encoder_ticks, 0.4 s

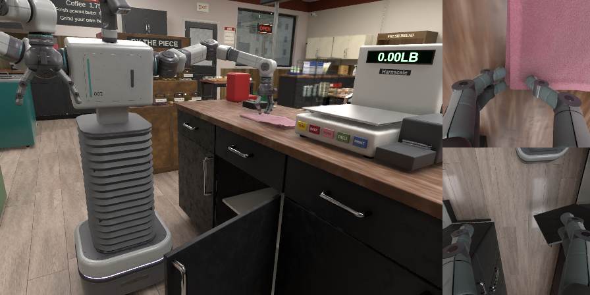R joints 144 57 -122 106 -68 90 132, 489 -251 1059, 0 0 -100, 0 100 0, 126, tips 0 -75 146, 12 74 147, -12 74 147. L joints 71 123 -79 89 -74 77 -123, 259 735 925, 0 0 -100, 2 -100 0, 28, tips 0 23 145, 12 -22 147, -12 -22 147. Torso joints 198. Camera 1464 -238 1185, -82 49 -30, 50 86 3
3683,2697,660,3251,1280,3068,3552,126,0,-75,146,12,74,147,-12,74,147,2856,3448,1151,3065,1209,2919,648,28,0,23,145,12,-22,147,-12,-22,147,198

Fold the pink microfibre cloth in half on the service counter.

3682,2697,660,3251,1280,3068,3552,126,0,-75,146,12,74,147,-12,74,147,2855,3447,1150,3064,1209,2918,648,14,0,16,145,12,-14,147,-12,-14,147,198
